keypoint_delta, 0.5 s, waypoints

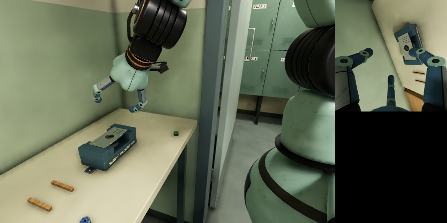R -137 154 493, -49 70 53, -2 59 -80, 90, tips 0 -53 146, 45 26 146, -46 26 146. Base. Camera 356, 0 38 93, 100 1 0

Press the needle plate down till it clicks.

R502500498499491505496500501t500500500i500501500m500500500
